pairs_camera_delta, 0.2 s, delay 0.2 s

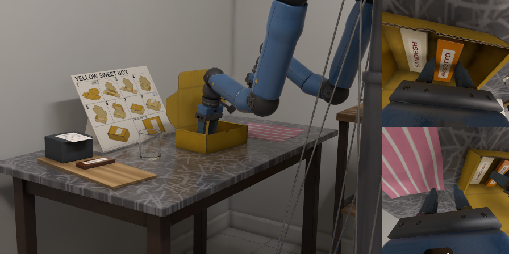R 230 -92 2273, -32 91 25, -45 9 -89, 40. L 56 35 2128, -13 94 32, -69 15 -71, 47. Base. Camera 1271, 1 -98 -21

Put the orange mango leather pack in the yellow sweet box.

R: position x=+0 y=+0 z=+0 | L: position x=+0 y=+19 z=+4 rotation rx=+0.2 ry=+0.0 rz=+0.1 grip=-3 | base forward=+0 left=+0 turn_left=+0.0
